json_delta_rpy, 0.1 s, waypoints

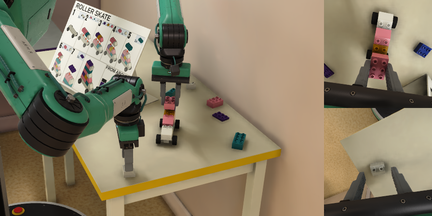R 405 -174 46, 1 2 -100, -27 96 1, 54. L 496 84 98, 0 1 -100, -100 1 0, 30. Base. Camera 585 -1294 799, -7 88 -47, 100 10 3

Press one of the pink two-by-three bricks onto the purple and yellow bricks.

{"right": {"position": {"x": -2.0, "y": -0.1, "z": -8.0}}, "left": {"position": {"x": -0.1, "y": 0.1, "z": -6.0}, "rotation": {"roll": 0.0, "pitch": 0.2, "yaw": 0.2}, "grip": 0.00}, "base": {"forward": -0.1, "left": 0.0, "turn_left": 0.0}}
